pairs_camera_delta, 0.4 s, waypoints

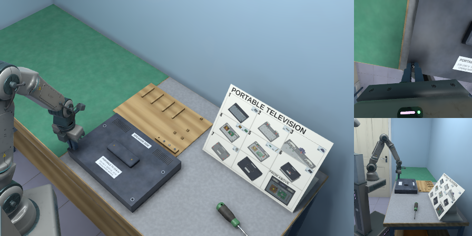R -404 108 1534, 0 66 75, 90 32 -29, 8. Base. Camera 1286, -1 -66 -75

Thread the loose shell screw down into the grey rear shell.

position x=-1 y=+1 z=-1 rotation rx=+0.2 ry=+35.8 rz=+40.6 grip=-7 | base forward=+0 left=+0 turn_left=+0.0
